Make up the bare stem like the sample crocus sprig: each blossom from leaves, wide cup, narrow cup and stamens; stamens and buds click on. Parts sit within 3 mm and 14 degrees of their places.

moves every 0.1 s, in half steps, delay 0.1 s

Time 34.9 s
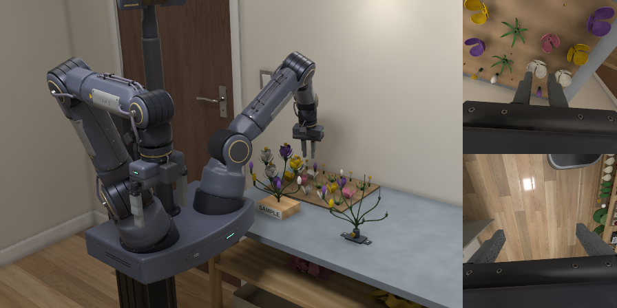C521 R462642534500600500567500575110e408582591 L570715794505599512408500540023e552611722

L519530597
L528532586
L537532570
L532528542
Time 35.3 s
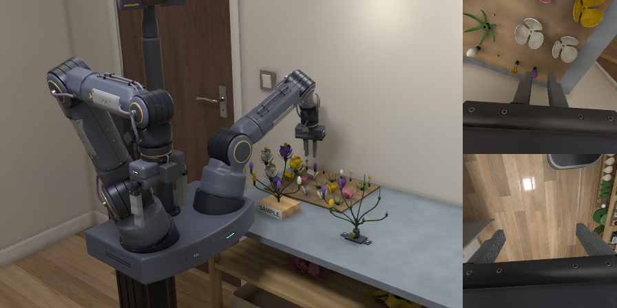C521 R462642534500600500567500575110e408582591 L575722814505599512408500540023e554629736

L519526517
L507514504
L501504499
hold
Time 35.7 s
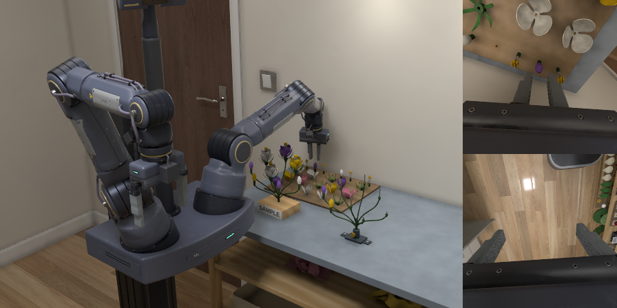C521 R462642534500600500567500575110e408582591 L579727818505599512408500540023e554639741

hold
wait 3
L497500500
hold
L499498499
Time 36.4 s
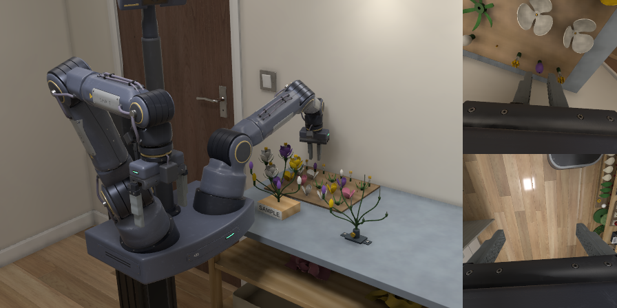C521 R462642534500600500567500575110e408582591 L579727818505599513408500540023e554639741

hold
hold
L500516500
L500534500
L499538499
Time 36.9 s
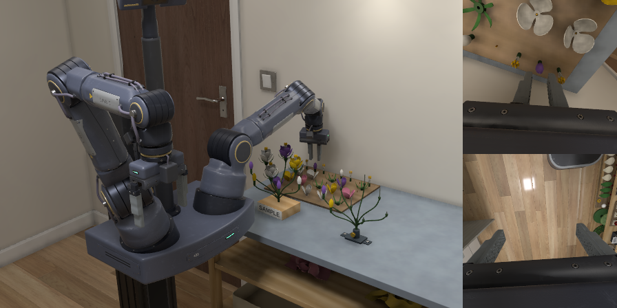C521 R462642534500600500567500575110e408582591 L579729818505599513408500540023e554640741

L499532499
L499524499
L497514500
L499506499
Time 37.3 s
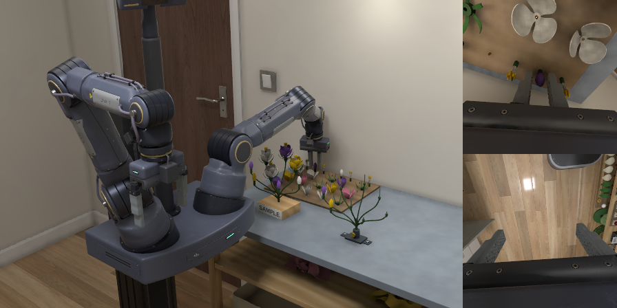C521 R462642534500600500567500575110e408582591 L579736818505599513408500540023e554645743

L499502499
hold
hold
L499496499500500500494
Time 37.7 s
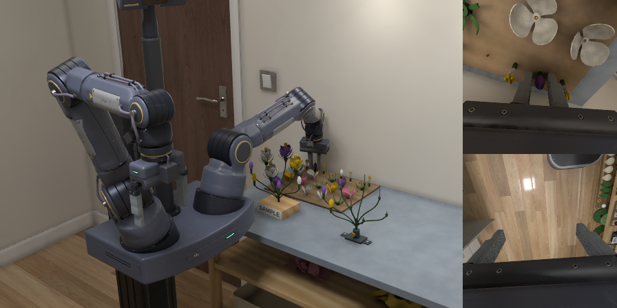C521 R462642534500600500567500575110e408582591 L579737818505599513408500540023e554646743

hold
hold
hold
L497498500500500500494
hold
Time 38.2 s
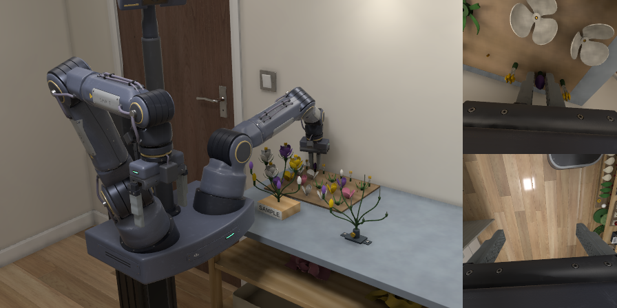C521 R462642534500600500567500575110e408582591 L579737818505599513408500540013e554646743

L499498499500500500496
hold
L499498499500500497497
hold
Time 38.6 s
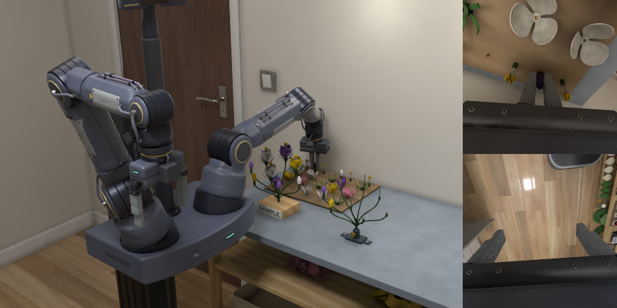C521 R462642534500600500567500575110e408582591 L579737818505599513408500540011e554646743

L497496500500500500497
L499484499501500501497
L497472495500500500497
L483458474e507450474
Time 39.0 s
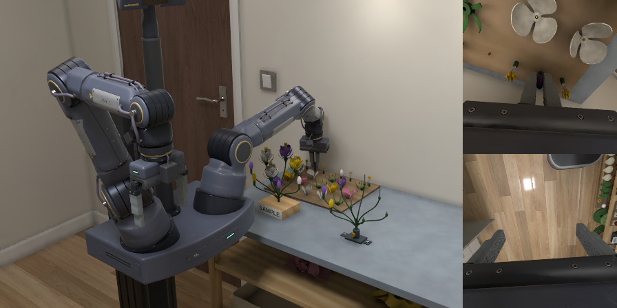C521 R462642534500600500567500575110e408582591 L579735818506599513408500540010e554645743

L470448449
L471446424
L480446408
L490450403
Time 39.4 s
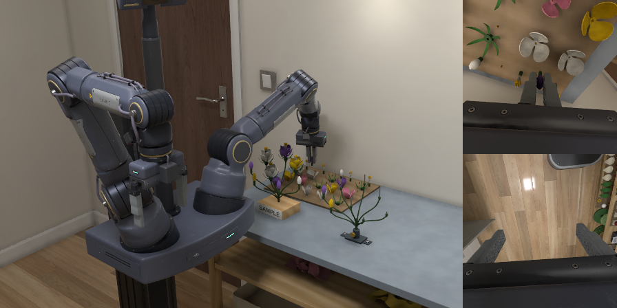C521 R461642534500600500567500575110e408582591 L574725805506599513408501540010e555629734

L497452398
L501456397
L505456398
L508458398
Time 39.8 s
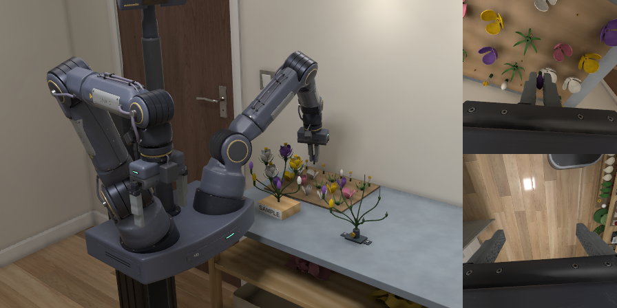C521 R462642534500600500567500575110e408582591 L574715783506599513408501540010e553610719

L511460397
L512460396
L514462397
L515464399
